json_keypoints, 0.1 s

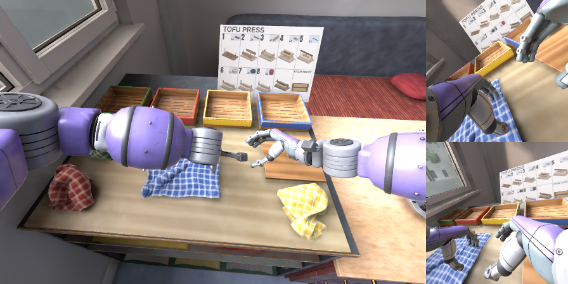R 505 -118 96, 0 74 -67, 100 0 0, 70, tips 15 4 124, 21 89 126, 4 89 126, -13 89 122. L 514 -3 47, 0 0 -100, -100 4 0, 60, tips 15 -9 124, 21 -84 125, 4 -84 125, -12 -85 122. Base. Head 0 50. Camera 172 0 540, 64 0 -77, 0 -100 0
{"right": {"points": [505.6, -207.4, 176.7, 460.4, -118.3, 96.5, 550.4, -118.2, 96.3], "thumb": [15.0, 4.4, 124.4], "index": [21.2, 89.3, 125.7], "middle": [3.9, 89.5, 125.7], "ring": [-12.6, 89.3, 122.0]}, "left": {"points": [514.0, -2.3, 166.5, 473.8, -1.3, 46.6, 553.5, -4.4, 46.4], "thumb": [14.6, -9.4, 124.1], "index": [21.0, -84.1, 124.9], "middle": [4.0, -84.2, 125.0], "ring": [-12.3, -84.8, 121.5]}, "base": [0.0, 0.0, 0.000], "head": [0.002, 0.872]}

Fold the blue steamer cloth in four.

{"right": {"points": [505.2, -207.2, 177.1, 460.1, -118.1, 96.8, 550.1, -118.0, 96.7], "index": [21.1, 89.5, 125.7], "middle": [4.0, 89.7, 125.7], "ring": [-12.6, 89.5, 122.0]}, "left": {"points": [514.0, -2.2, 163.5, 473.8, -1.3, 43.6, 553.5, -4.4, 43.4], "thumb": [14.7, -9.5, 124.1], "index": [20.9, -84.3, 124.9], "middle": [4.0, -84.4, 125.0], "ring": [-12.6, -85.1, 121.5]}, "head": [0.001, 0.872]}
